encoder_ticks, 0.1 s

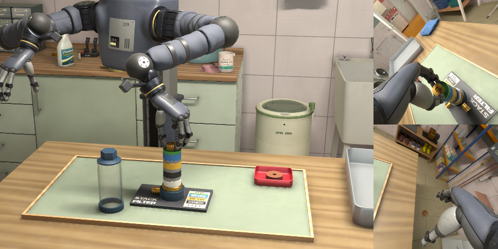R joints 81 15 -72 92 -134 94 -112, 593 7 241, 0 0 -100, 100 0 0, 96, tips 15 -12 123, 21 106 124, 4 106 125, -13 107 122, -28 104 102. L joints 102 63 -113 83 65 -97 119, 527 540 174, 0 0 -100, 17 -99 0, 23, tips 18 -26 124, 24 -64 125, 6 -63 125, -10 -40 61, -21 -40 55. Torso joints 750. Base. Camera 1605 1353 693, -77 -55 -33, -58 81 0
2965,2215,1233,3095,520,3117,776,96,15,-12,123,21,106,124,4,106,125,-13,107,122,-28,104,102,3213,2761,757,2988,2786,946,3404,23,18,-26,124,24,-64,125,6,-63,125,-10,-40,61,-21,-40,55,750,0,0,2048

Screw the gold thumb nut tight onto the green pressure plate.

2964,2216,1232,3094,518,3115,776,96,15,-12,123,21,106,124,4,106,125,-13,107,122,-28,104,102,3241,2832,739,3083,2717,1056,3239,8,15,-41,120,23,-57,123,6,-56,122,-10,-40,59,-21,-40,53,751,0,0,2048
